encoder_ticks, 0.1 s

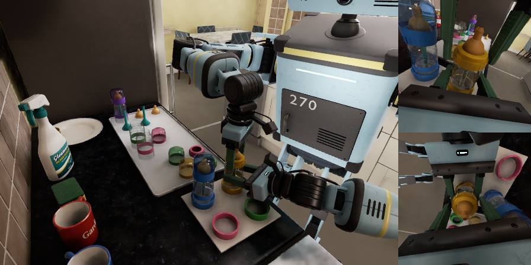R joints 116 27 -95 106 -84 86 153, 437 -79 118, 0 0 -100, 96 26 0, 66. L joints 70 30 -74 104 -79 25 -44, 437 -80 66, 8 -96 -26, -100 -9 1, 55. Torso joints 472. Base. Camera 881 215 516, -61 -60 -52, -71 71 1
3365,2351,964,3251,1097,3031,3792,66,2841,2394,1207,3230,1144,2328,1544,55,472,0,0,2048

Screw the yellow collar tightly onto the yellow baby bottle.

3357,2350,971,3250,1093,3038,3507,66,2840,2394,1207,3229,1145,2328,1543,50,472,0,0,2048
